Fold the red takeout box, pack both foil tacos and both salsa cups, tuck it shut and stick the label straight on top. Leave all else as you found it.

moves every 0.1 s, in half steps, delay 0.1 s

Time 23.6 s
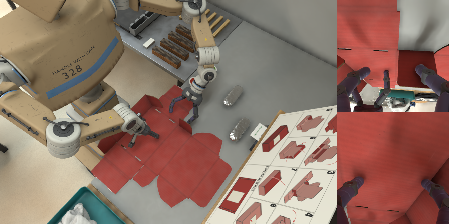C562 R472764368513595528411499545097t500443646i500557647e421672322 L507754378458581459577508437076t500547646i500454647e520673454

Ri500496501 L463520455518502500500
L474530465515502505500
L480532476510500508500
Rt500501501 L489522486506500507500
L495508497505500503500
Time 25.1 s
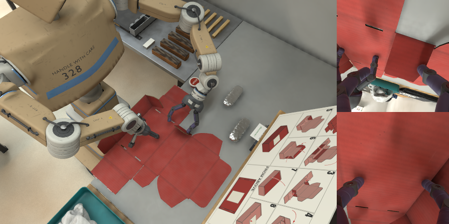C562 R472764368513595527411500545097t500443646i500557646e421672322 L513751369450565443587535464079t500550647i500454647e519682455

L528522469476458546500
Rt500502501i500494501 L494524483474470532500
L472512504473480516500
L464484520464484504500
L462460531454484496500
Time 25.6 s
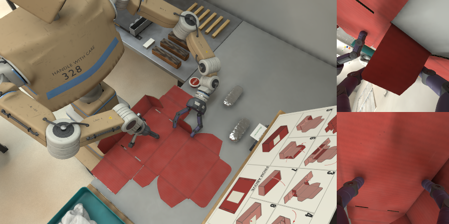C562 R472764368514595528411500545097t500443646i500557646e421672322 L512753366454535418583549474078t500548646i500454647e514700467

Ri500493501 L456454541453488490500
L447460547458496487500t500496501
L440474552468506485500t500494501
L438488555476516483500t500492501
Rt500498500 L439502559485526489500t500491500
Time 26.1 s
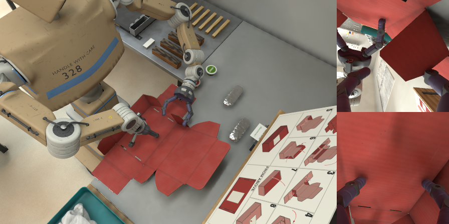C562 R472764368514595528410500544094t500446647i500557646e421672322 L500743378457511411588526460080t500551646i500454647e508706488

L447514557495532495500t500491500
Ri500493501 L463520545504532499500t500492500
Rt500497500 L479522527509524502500
L491516514507514503500t500501500
Lt500505500
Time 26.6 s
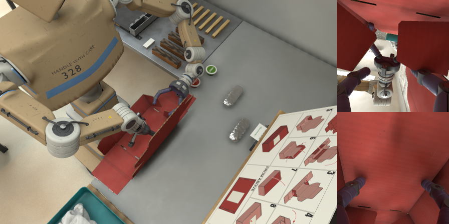C562 R472764368514595528410500544094t500445646i500556646e421672322 L491745387438512422578521441067t500538646i500454647e511702487

Ri500493502 Lt500508500
Rt500496500 Lt500509500
Rt500496499 Lt500511500
Lt500511500
Lt500512500
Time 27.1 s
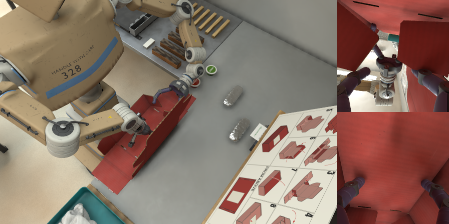C562 R472764368513595528411499545096t500443646i500556647e421672322 L491745387438512423578521440070t500541646i500454647e511702487

Ri500493501 Lt500512499
Rt500498500 Lt500513499
hold
Lt500512499
hold
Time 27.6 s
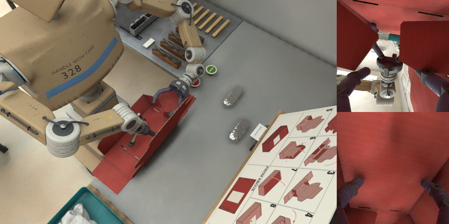C562 R472764368513595528411499545097t500443646i500556647e421672322 L491745387437512423578520440075t500546646i500454647e511702487

hold
Rt500499501 Lt500510500
R499508494t500498501i500495501
R497486495498498498500t500497501
R497456495498494498500t500502500i500493500
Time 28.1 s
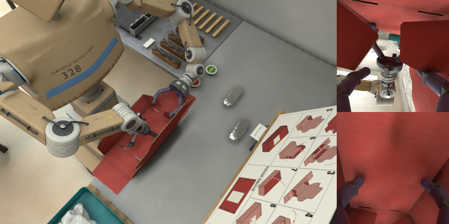C562 R471763368513595527410500545096t500441646i500553647e421672322 L491745387437511423578519440077t500547646i500454647e511702487

R492416500502512491500t500506500i500500499
R477392505504538483500t500507500i500496500e460444448 Le497506497
R460404531505534485500t500507500i500496500 Lt500508499
R447434565506514490500t500503500
R441484585509502494500t500502500
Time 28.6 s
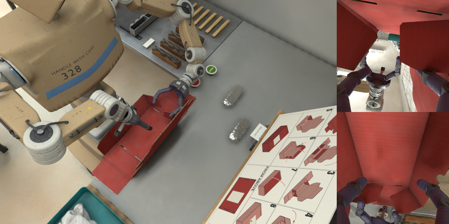C562 R465741374529592526421508560081t500450646i500548647e415660314 L491745387437512423578519440077t500548646i500454647e511702487

R440528587509498496500t500502500
R466556561507498496500t500503500 Lt500507500
R504568528t500501500i500498500 L499514504
R544538484503500497500t500503500i500492500 L494514510508496508500
R571494451505500497500t500500499i500499500e485492481 L487514515508492508500t500507499
